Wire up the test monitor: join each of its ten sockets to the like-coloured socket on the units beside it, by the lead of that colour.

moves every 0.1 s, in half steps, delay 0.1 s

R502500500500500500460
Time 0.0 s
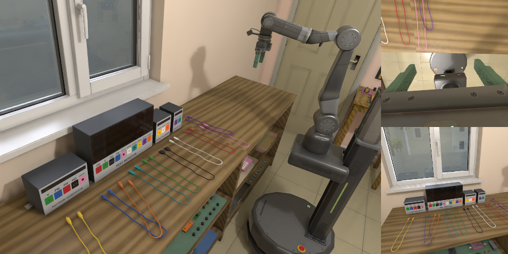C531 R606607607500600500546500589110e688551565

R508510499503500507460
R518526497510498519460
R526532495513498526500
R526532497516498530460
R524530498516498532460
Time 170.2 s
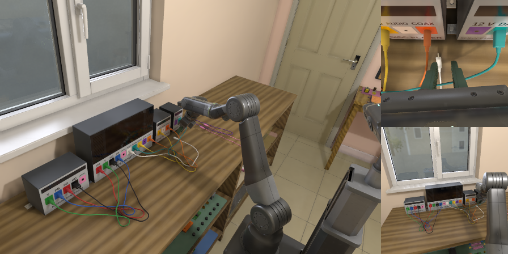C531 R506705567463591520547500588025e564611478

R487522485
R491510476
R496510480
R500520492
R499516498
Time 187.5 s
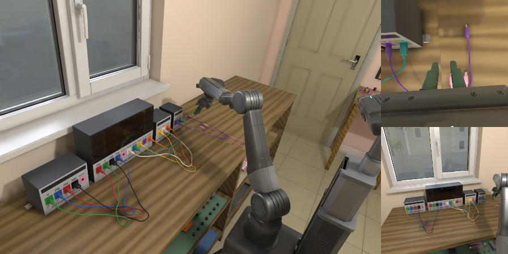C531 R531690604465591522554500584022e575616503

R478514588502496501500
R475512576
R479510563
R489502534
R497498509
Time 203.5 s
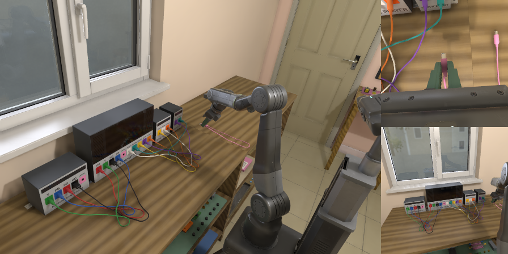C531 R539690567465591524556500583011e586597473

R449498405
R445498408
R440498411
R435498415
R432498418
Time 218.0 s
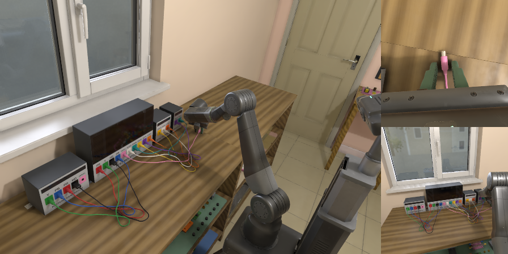C531 R537712588513591540595500468027e564613493

R494454481500500500497
R493436477
R495434483
R501442498
R505458511
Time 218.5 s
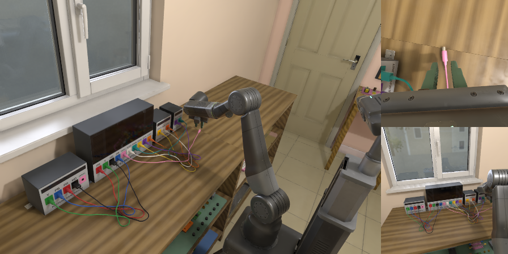C531 R536699584513591540595500468024e567608487

R505478509
R502492501
hold
hold
R498514488
R497532482
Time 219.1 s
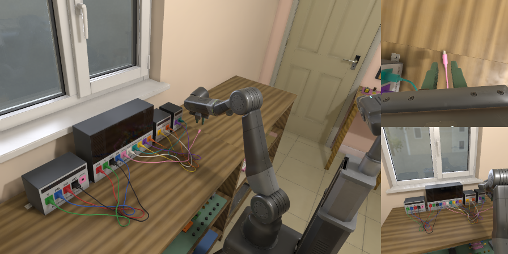C531 R537695586513591540595500468024e568608487

R501552498
R508566519
R509562524
R508546519
R505522509
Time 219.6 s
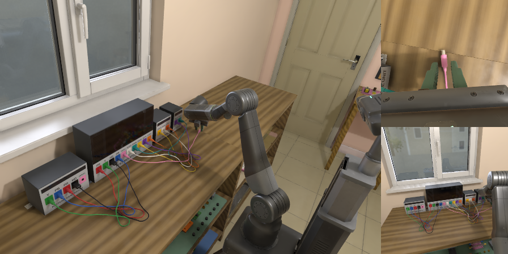C531 R537708587514591539595500468024e565612492

R502506501
hold
R499498498502500499477
hold
hold
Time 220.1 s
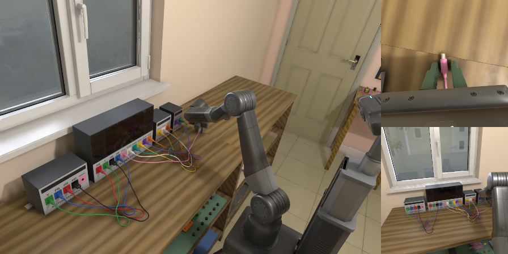C531 R538712589514591540595500468024e565613494

hold
hold
hold
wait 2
R498470486
R491440471500498500500
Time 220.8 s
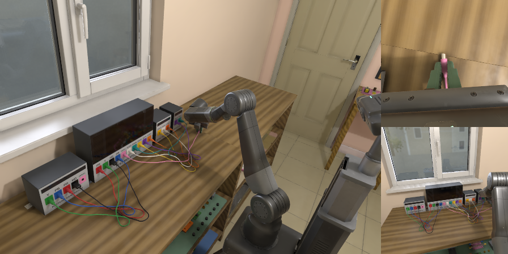C531 R538712589514591540595500468011e564613494

R487418458500492500500
R483414451500488500500
R476426434500486500500
R468446420500484500500
R460470410500484500500
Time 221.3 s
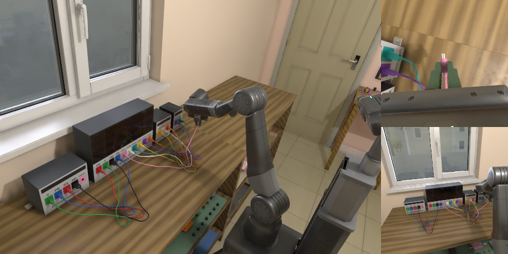C531 R533692575510590542597500477011e570604480

R459488404498482501500
R458498402498480501500
R458498402500480500500
R458498402500480500500
R456498402498478501500
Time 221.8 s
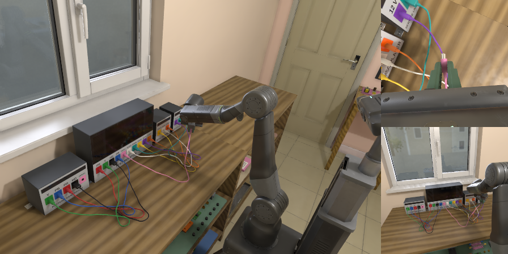C531 R521690549502590543600500494011e574597464

R457498404498478501500
R455498405500478500500
R451498406500476500500
R450498409498476501500
R446498410498476501500
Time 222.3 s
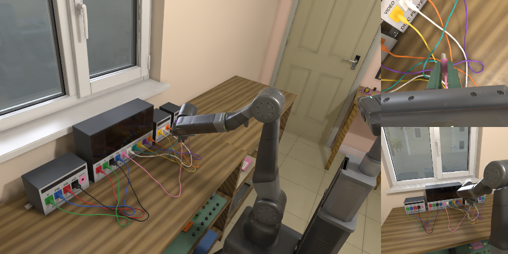C531 R508689523494590542599500516011e578594452

R443498413500476500500
R439500416500476500500
R437500416498476501500
R432498418498474501500
R430498421498474501500
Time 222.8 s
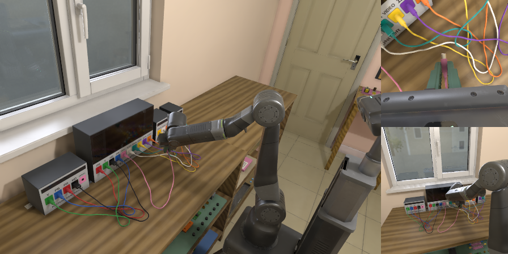C531 R492689500484590540593499538011e576594446

R428500426498476501500
R426500428501476502500
R423502429501476502500
R421500432498478501500
R420500434498478501500
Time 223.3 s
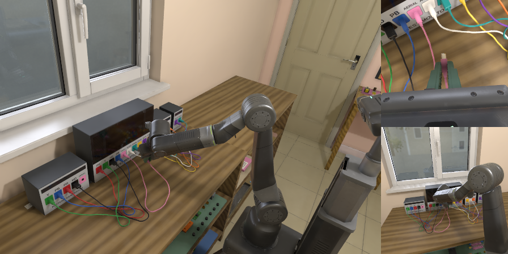C531 R473689481476590536583499556011e567596441

R418500437500478500500
R417500439500478500500
R417500439499480502500
R417498439499480502500
R417498439501482502500
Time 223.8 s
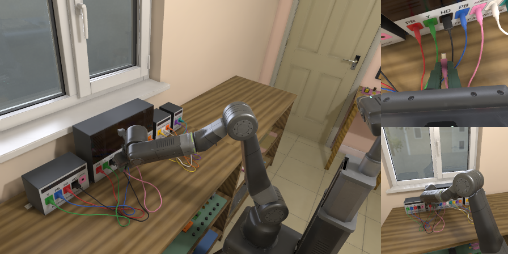C531 R450690464470591530570500571011e553603436

R417500437500482500500
R418502441500484500500
R421510453499486502500
R430522469499488502500
R446534493
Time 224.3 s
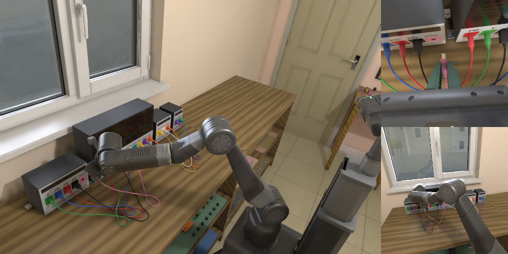C531 R425692447466591524557500582011e536614430

R464538511
R483524511
hold
R502496501
hold
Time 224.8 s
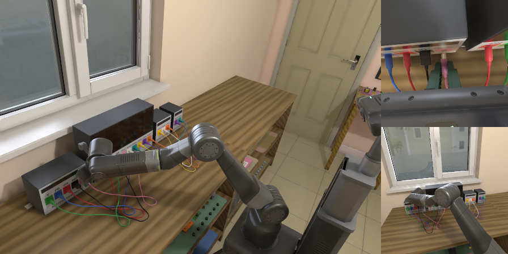C531 R418698448465591524556500583011e528622430

hold
hold
hold
R503496503
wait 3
R499498502
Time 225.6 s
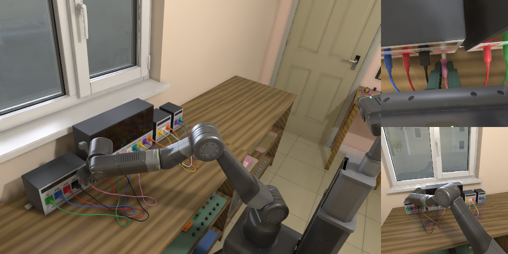C531 R418698449465591524556500583011e528622430

R493498506
R490498509
R488498510
hold
hold
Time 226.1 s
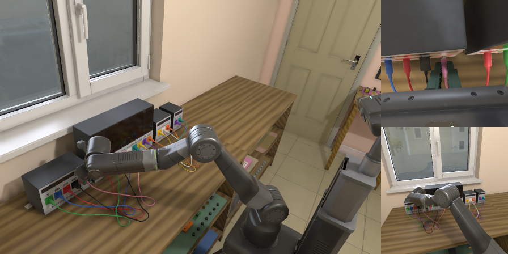C531 R416698450465591524556500583011e526624430

R497498503
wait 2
R493498506
R488498510
R486498510
R486498510
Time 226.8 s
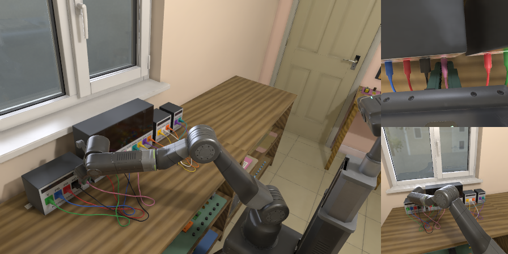C531 R415698451466591523556500583011e525625431

hold
R490498507
hold
hold
R488498510
R486498510
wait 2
R497498503
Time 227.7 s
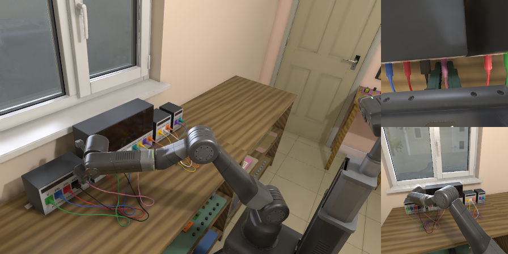C531 R415698451467591523556499583011e524626431

R505498496
R507498496
hold
hold
R506498498500500500511
hold
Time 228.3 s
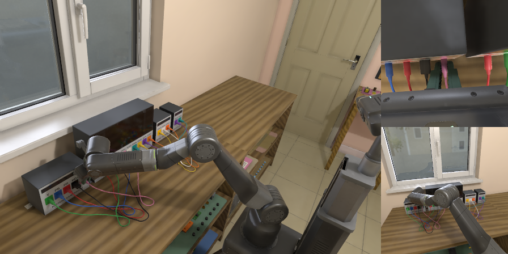C531 R415698451464590524556500583011e526624431

R506498498
R506498498499500498500
hold
hold
R512482497
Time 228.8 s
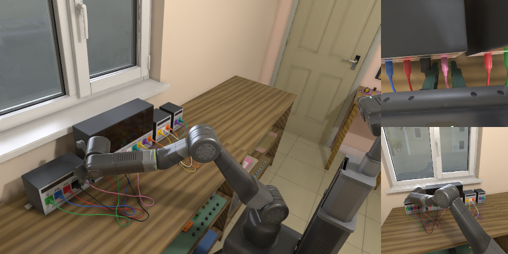C531 R416698450465591524556500583022e526624430

R526454488
R547434482501502502529
R568432482504504505500
R584436481507506508500
R592442481507508510500
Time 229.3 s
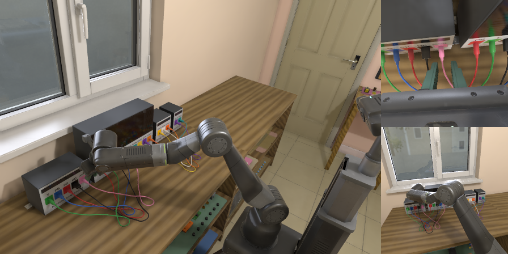C531 R422689448464590525557500582023e536615429

R595448482507510510500
R595450484510510512500
R595448484510510512500
R595448484510512512500
R593448483512512511500
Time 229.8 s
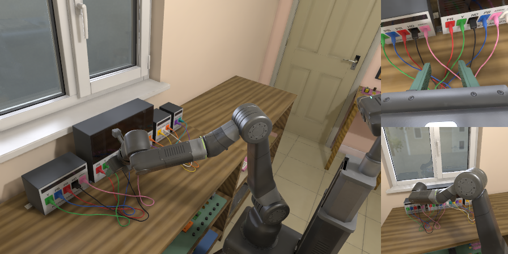C531 R450673442457583536564500577051e563599429

R595450482512510511500
R595450484510510512500
R595450484509510510500
R583454486509508508500
R568462490506506505500
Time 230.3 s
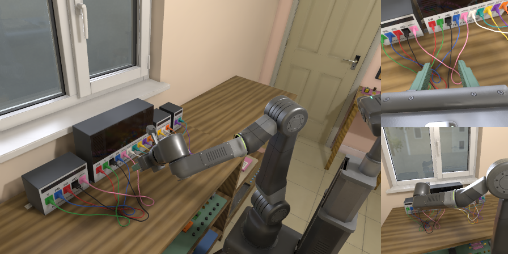C531 R473660438452574547570500571051e588591432

R544476495502504501500
R520490498
hold
hold
hold
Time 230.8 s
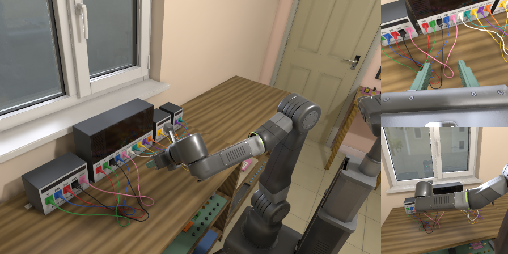C531 R486653435452571552573500568051e597590435

hold
hold
R498500501
hold
hold
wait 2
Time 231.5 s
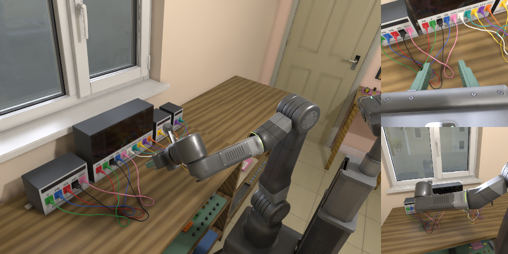C531 R485654435452571552573500568051e596590435

hold
hold
hold
hold
hold
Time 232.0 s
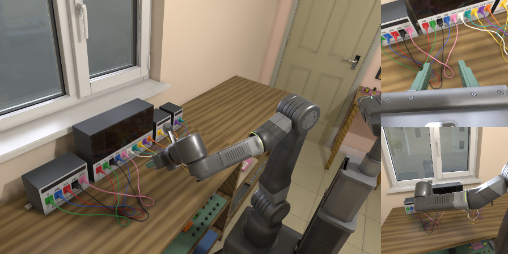C531 R485654435452571552573500568051e596590435

done
